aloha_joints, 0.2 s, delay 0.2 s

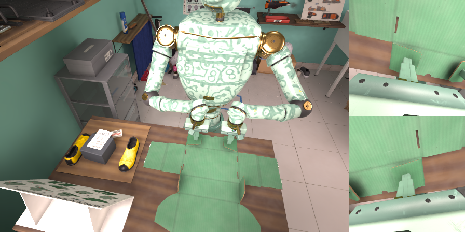R joints 41 16 -64 110 90 -137 122, 350 -38 32, 0 0 -100, 3 -100 0, 0. L joints 50 37 -73 121 91 -118 117, 347 132 39, 1 0 -100, 3 -100 0, 0. Torso joints 326. Base. Camera 1017 1 838, -70 -16 -70, -21 98 -1
[0.866, 0.641, -1.268, 2.106, 1.582, -2.066, 2.046, 0.00, 0.713, 0.276, -1.122, 1.911, 1.577, -2.389, 2.131, 0.00, 0.326, 0.000, 0.000, 0.000]

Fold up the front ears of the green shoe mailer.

[0.963, 0.636, -1.181, 2.150, 1.691, -2.089, 1.720, 0.00, 0.832, 0.292, -1.169, 1.968, 1.751, -2.448, 1.930, 0.14, 0.326, 0.000, 0.000, 0.000]
